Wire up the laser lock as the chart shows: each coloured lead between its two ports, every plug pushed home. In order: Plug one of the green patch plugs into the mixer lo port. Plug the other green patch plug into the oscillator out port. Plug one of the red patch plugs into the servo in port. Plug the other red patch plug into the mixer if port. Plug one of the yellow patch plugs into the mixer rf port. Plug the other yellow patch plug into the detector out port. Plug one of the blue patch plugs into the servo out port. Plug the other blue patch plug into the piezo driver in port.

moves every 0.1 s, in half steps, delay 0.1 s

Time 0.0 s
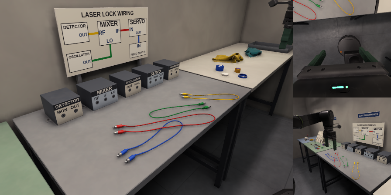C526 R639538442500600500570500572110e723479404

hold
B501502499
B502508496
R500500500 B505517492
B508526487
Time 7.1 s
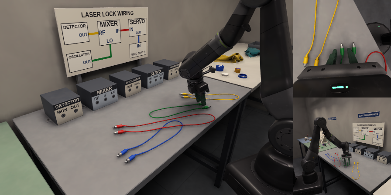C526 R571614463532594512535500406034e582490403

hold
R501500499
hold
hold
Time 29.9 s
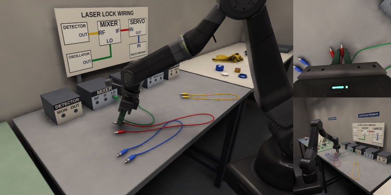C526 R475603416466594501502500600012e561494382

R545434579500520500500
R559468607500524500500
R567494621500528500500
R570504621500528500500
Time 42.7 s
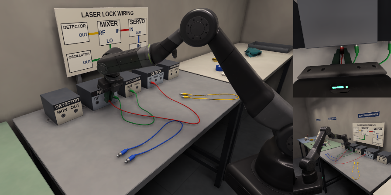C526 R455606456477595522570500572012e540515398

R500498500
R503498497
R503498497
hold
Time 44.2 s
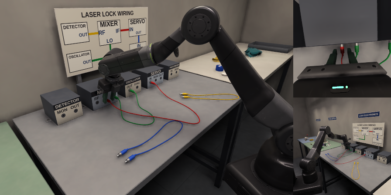C526 R455606456475594524570500572034e542513397

R533450494501498501500
R564440500501492501500
R593448513500486500500
R613470525499480499500
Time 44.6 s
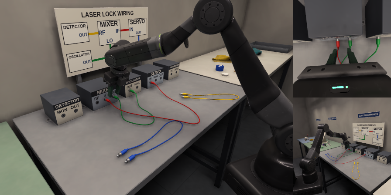C526 R467595456474594523566500575034e553503395

R620488535499476499500
R622496537500474500500
R624500539500474500500
R624502539500474500500
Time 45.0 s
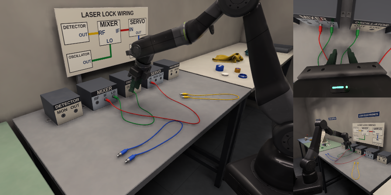C526 R493594463470594517551500586034e569494398

R622502537500474500500
R622500537501474499500
R624500539500474497500
R624500539500474497500
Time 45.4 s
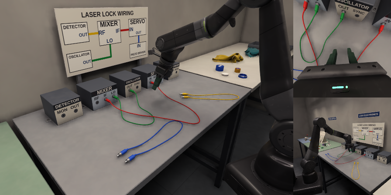C526 R518594472467594511533500594034e582489400

R620502537500474500500
R613502533500472500500
R601506530501472499500
R586510526501474499500
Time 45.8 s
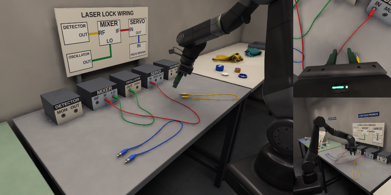C526 R542595479465594505514500599034e592488404

R569516520500476497500
R551520515499480499500
R532524508500484500500
R516524502501490499500
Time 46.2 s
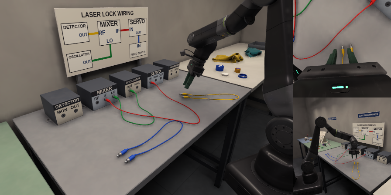C526 R554600482465594499499500600034e594490410

R504520499501496499500
R501510499
R501504499
hold
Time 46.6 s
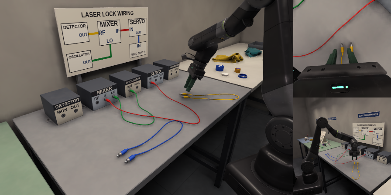C526 R555603482466594499497500600034e594490412

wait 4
R500498497
hold
R500498497
hold
hold
R500510497
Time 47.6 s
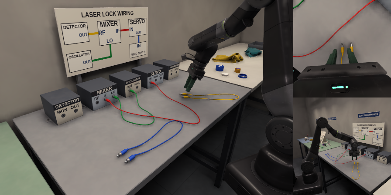C526 R554603482466594499497500600034e593490411

R500522497
R500534497
R501540499
R501538499
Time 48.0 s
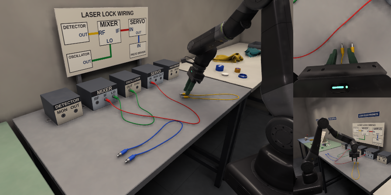C526 R554610482466594499497500600034e592492415

R501528499500500500466
R501516499
R501508499
hold
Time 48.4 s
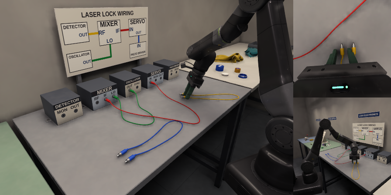C526 R554614482466594499497500600030e590494418

hold
hold
hold
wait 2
R500476497
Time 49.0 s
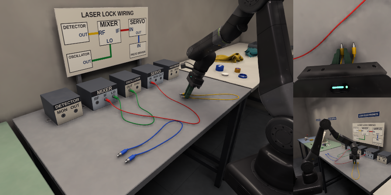C526 R554614482466594499497500600011e590494418

R497452497500502500500
R485424490500508500500
R464414480500512500500
R431434463500518500500
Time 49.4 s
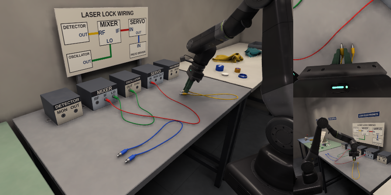C526 R550600480466594501502500600011e593489408

R403468449500522500500
R388492441500524500500
R384502440500524500500
R385506441500524503500
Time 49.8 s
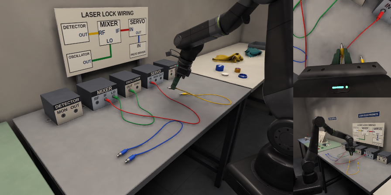C526 R528597469467594507519500598011e586488400

R386506440500524503500
R388506441500524500500
R386506440500524500500
R386506440500526503500
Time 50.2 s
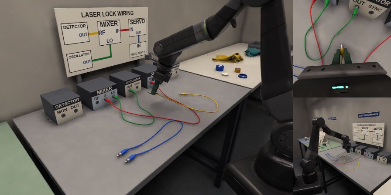C526 R503599457469594512536499593011e575491395

R388504441500526503500
R388506441499524501500
R388508444500524500500
R392508451501524501500
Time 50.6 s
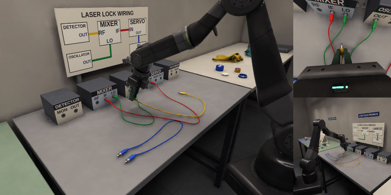C526 R478600445472594518552500585011e561497391

R397510463500524503500
R411512477499524501500
R424514490499522501500
R441514505501516501500
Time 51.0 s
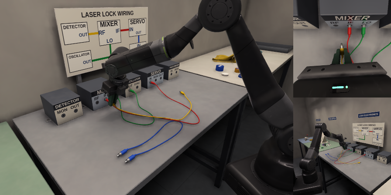C526 R458603440475594522566500575011e546506389

R457514513501510501500
R471510516
R483506517
R491504511
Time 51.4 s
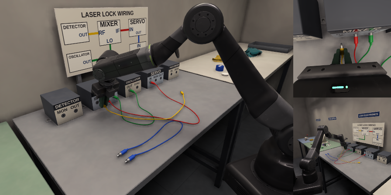C526 R451606443476594524570500572011e540513391

R497500506
R500498500
hold
hold
R499498504
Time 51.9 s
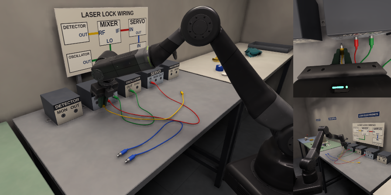C526 R450606444476594524570500572011e539513391

R494498508
R490498513
R488498511
R490498510
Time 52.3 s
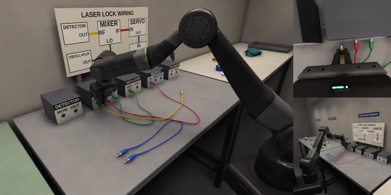C526 R448606446476594524570500572011e538516393

R494498508
R494498508
R493498510
R490498510
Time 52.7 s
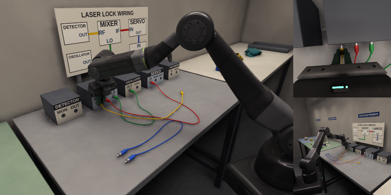C526 R446606447476594523570500572011e536517394

R487498513
R486498514
R487498515501500504500
hold
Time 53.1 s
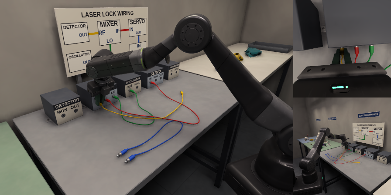C526 R446606448477595523570499571011e535519394

hold
R494498506
R500498500
R504498499
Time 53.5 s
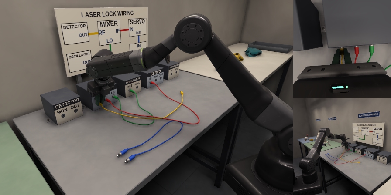C526 R446606448476594523570500571012e536518394

R504498499
R504498499
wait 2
R504498499500500500522
hold
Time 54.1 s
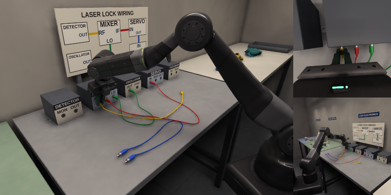C526 R446606448475594524570500572012e536517394

hold
hold
hold
hold
R506486497
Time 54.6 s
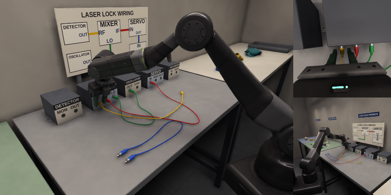C526 R446606448475594524570500572034e536517394

R511466492
R535446496500504500500
R571440510500508500500
R603450531500514500500
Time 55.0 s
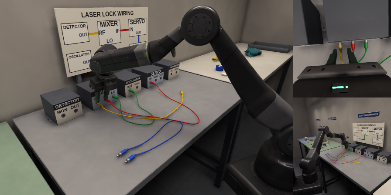C526 R453597448476594524572500570034e544510392

R619472549500520500500
R628490560500524500500
R628498563500524500500
R629500564501524499500
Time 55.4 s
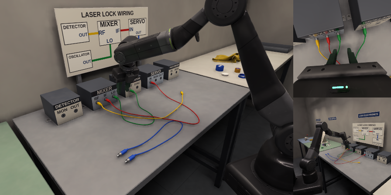C526 R483594462480594528583501556034e559499395

R629500564501524499500
R628500563500526500500
R628500563500526500500
R628502563501524499500
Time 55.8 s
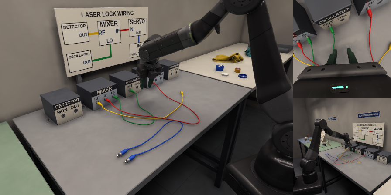C526 R506594473485594531591501541034e571493399

R630500563500524497500
R626500562499524499500
R618500559500524500500
R605504551501524499500
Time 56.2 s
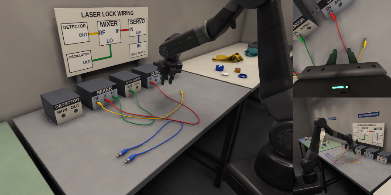C526 R536595488492594533597501523034e581490402

R591508543501524499500
R573514535501524499500
R556520526500520500500
R538524516500514500500
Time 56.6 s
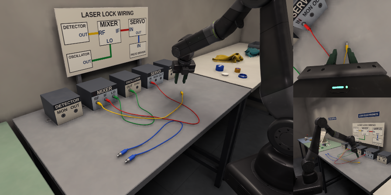C526 R549598494497594534600500509034e585491407

R518524507501508499500
R504520501501504499500
R501512499
R501504499
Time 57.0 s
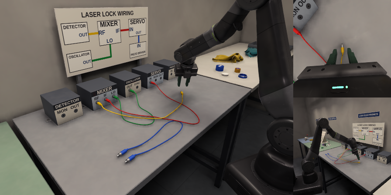C526 R551603495499594534600500505034e584492409

hold
hold
R501510496
R501522496
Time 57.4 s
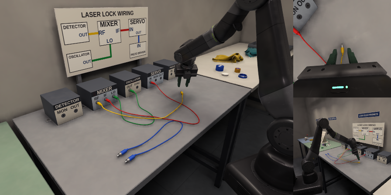C526 R551604495499594534600500505034e584492410

R501534496
R501540496
R503536497
R501528499500500500466
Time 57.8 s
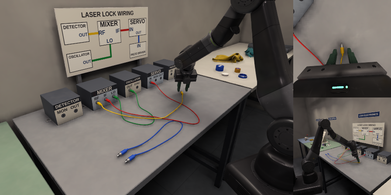C526 R551612495499594534600500505034e581495413

R501516499
R501508499
R501502499
hold
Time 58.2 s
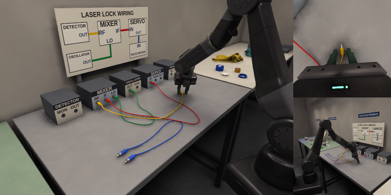C526 R551614495499594534600500505012e580496414

hold
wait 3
R501478499
R499452496
R486424486500496500500
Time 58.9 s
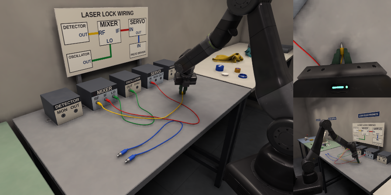C526 R551611495499594534600500505012e582494412

R468414475500490500500
R439432454500486500500
R412464435500482500500
R397490425500482500500
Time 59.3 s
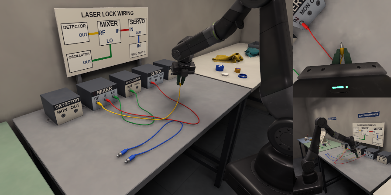C526 R542597488496594534599500512012e583490402

R394500422499480501500
R395504420499480501500
R397504422500482503500
R397506422500482503500
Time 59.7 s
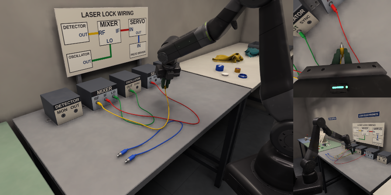C526 R519597472492594533597499526012e575491396

R397506422500480500500
R397504422500480500500
R397504422499482501500
R397504422499482501500
